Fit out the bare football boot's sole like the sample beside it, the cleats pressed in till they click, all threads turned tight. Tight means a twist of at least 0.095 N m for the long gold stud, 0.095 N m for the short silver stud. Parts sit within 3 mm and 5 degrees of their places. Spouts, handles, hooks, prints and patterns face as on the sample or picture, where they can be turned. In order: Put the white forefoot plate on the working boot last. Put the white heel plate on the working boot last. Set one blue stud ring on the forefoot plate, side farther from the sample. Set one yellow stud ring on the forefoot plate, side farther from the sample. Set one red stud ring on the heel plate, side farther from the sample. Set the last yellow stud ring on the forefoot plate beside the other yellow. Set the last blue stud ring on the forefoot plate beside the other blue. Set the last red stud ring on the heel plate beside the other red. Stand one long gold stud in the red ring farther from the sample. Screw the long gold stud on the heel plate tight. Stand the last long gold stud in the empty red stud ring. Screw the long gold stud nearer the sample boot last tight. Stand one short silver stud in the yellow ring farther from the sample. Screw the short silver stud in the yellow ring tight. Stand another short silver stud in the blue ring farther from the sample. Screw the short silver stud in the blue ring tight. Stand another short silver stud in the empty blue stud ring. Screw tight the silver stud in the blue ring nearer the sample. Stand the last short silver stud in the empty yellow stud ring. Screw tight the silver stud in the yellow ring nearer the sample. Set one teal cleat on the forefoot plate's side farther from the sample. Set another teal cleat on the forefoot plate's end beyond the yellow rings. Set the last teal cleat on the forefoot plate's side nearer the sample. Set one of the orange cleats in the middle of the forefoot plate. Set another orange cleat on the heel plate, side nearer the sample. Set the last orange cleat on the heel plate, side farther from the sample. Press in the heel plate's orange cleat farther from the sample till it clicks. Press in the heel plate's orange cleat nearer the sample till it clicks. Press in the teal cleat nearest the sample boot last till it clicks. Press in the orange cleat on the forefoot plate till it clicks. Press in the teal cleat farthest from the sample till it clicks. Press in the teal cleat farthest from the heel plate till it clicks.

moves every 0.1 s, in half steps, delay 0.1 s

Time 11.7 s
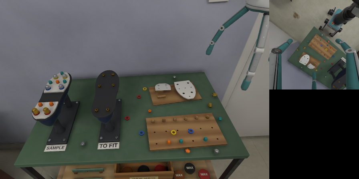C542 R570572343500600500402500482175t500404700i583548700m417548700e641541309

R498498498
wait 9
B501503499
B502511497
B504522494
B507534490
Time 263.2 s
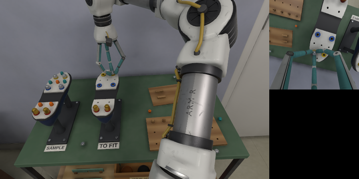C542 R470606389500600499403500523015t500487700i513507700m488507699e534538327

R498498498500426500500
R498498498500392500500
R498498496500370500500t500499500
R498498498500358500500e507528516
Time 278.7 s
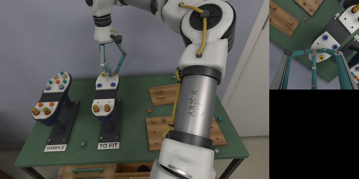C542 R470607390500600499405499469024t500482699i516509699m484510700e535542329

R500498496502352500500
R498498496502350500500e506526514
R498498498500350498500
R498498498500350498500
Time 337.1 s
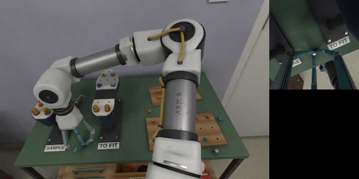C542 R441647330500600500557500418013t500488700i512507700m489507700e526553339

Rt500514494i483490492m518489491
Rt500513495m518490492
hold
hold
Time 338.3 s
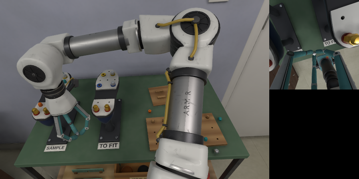C542 R441625328500600500570500428011t500489699i511506699m490506699e530545333

R510352496500464500500
R514356508500464498500
R523382543500464498500e513484484
R531414577500464498500
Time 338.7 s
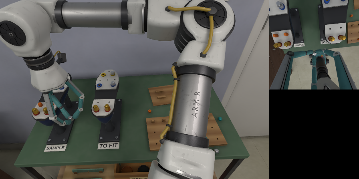C542 R443602328499600500582501443011t500489699i511506699m490506699e532539328

R538458609500466500500
R542494628500466500500
R541518636500466500500
R541530636502464498500
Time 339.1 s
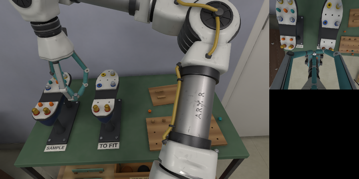C542 R449592342499600500592500460011t500489699i511506699m490506699e534541329

R538538629502468498500e507544524
R534542619502474498500
R527548591502484500500
R518548559
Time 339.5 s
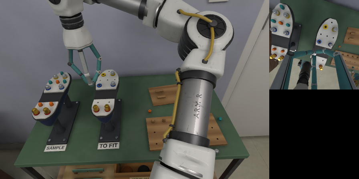C542 R455597364500600499597500477011t500489699i511506699m490506699e535548333

R509536528
R502518510
R498504502502500498500
hold
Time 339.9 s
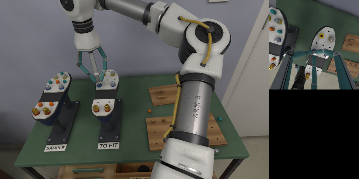C542 R458604372499600500598500481011t500489699i511506699m490506699e537553335

Rt500512496i483491493m517489492
hold
R498500496
R498504496
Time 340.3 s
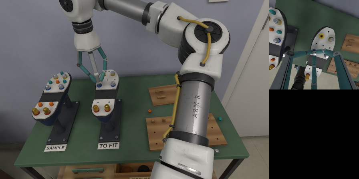C542 R458604372500600500598500481011t500489699i510507699m490506699e536552335

R498506496
R498508496
R498508498
R498510498
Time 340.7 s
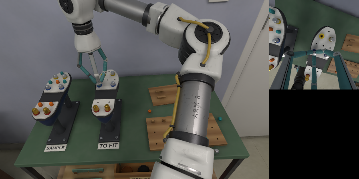C542 R458605372500600500598500481011t500489699i510507699m490506699e536553335

R498508498
hold
hold
hold
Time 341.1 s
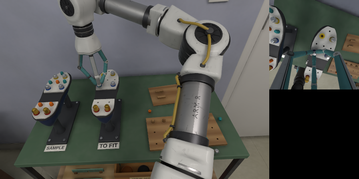C542 R458607371500600500598500481011t500489699i511506699m490506699e537554335

hold
R500500500
R500500500500500502500
hold
R500498500
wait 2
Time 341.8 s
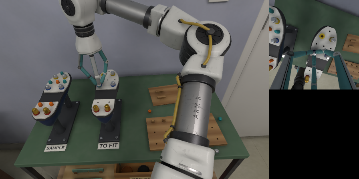C542 R458607372499600500598501481011t500489699i510506699m490505699e537554335

R500498500500532498500t500518493i477486489m525486488
R500498500500568498500t500520492i475485488m527485487
R500498500500604500500m528485487
R500498500500626500500e502480488
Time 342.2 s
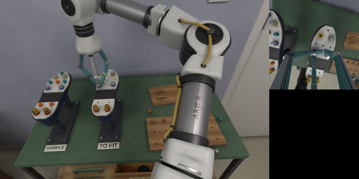C542 R458607372500600500595500468010t500489699i510506698m489505699e537553335

R500498500500638500500i475485488m528485486
R500498498500642500500
R500498498500644500500i476484488e498474486
R500498498500644500500
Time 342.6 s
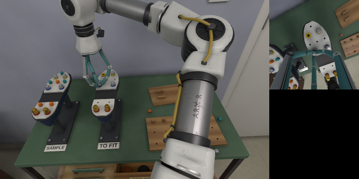C542 R458607372500600500552500414010t500490699i510506699m490506699e537550333

R498498498500644498500
R498498498500644498500e491468484
R498496498500644500500
R498498498500644500500
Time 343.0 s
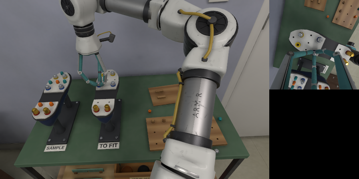C542 R458607372500600500476500403010t500490699i510506699m490506699e537545331

R498498498500644500500
R498496498500642500500i474485487
R498496498500634500500e491472484
R498496498500620500500
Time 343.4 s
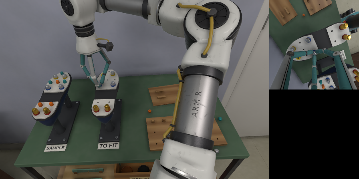C542 R458607372500600500414500449010t500490699i511505699m491506699e536540327

R498496498500584500500i473486487m526483487
R498496498500548500500
hold
hold
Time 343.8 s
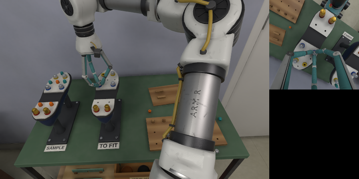C542 R458607372500600500400500500010t500490699i511506699m491506699e535536325

hold
hold
R498496500500496500500t500510496i486493494m513491494
R498496500500494500500t500501500i500500501m500500501
R498498498500492500500t500499500i501500500m499501500
